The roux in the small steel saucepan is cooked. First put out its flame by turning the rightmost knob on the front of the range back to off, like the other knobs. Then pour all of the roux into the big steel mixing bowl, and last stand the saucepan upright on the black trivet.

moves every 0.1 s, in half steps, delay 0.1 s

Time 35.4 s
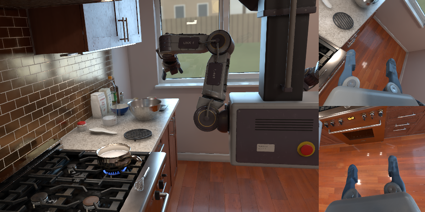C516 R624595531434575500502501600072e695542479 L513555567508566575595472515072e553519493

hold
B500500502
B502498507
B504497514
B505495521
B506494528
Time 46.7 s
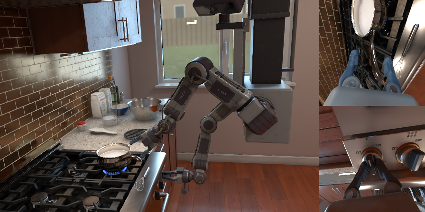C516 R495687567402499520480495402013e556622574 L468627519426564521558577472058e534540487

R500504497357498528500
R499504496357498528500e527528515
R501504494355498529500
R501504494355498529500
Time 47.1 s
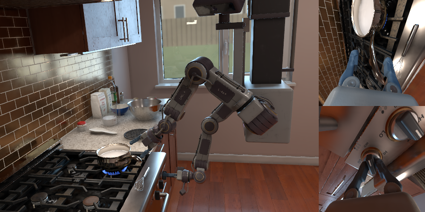C516 R495687567402499520487426433013e559626576 L468627519426564521558576472058e534540487

R499504493355498529500
R499502493357498528500
R499502493357498528500
R499502493355498529500
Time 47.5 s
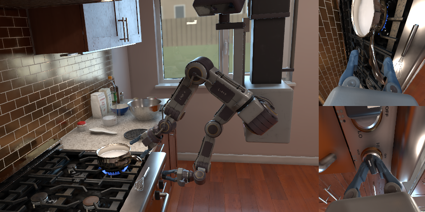C516 R495687567402500520501400503013e565631577 L468627519426564521558576472058e534540487

R499500493355498529500
R499500493355498529500
R499498493356498530500
R499498493356500530500
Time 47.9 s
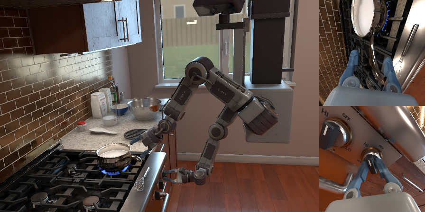C516 R495687567402500520515438577013e570635577 L468627518426564521558576472058e534540487

R499498493361500529500
R501496494382500524500
R501496494409500520500
R499496496441500513500 L499500498
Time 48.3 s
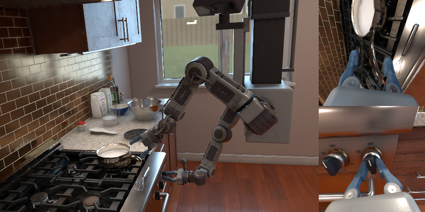C516 R495688567402501520520490598013e573637575 L468627518426564521558576472058e534540487

R499496496469500509519
hold
R500496497
hold
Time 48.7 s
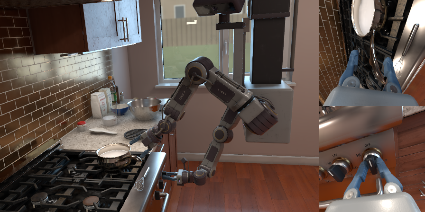C516 R495687566402500520520504598024e574637574 L468627518426564521558577472058e534540487

hold
hold
hold
hold
R509500498500500497500 L496502501
